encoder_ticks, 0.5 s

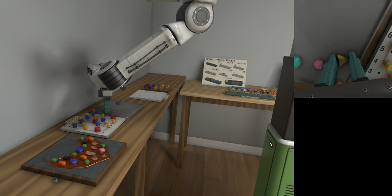R joints -27 52 87 84 -52 -88 -82, 764 -189 21, 0 0 -100, -44 90 0, 29. Torso joints 541. Base. Camera 279 904 431, 22 -94 -27, -97 -25 5
1736,2644,3041,3003,1454,1043,1111,29,541,0,0,2048

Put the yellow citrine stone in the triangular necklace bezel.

1736,2644,3040,3003,1454,1042,1111,0,541,0,0,2048
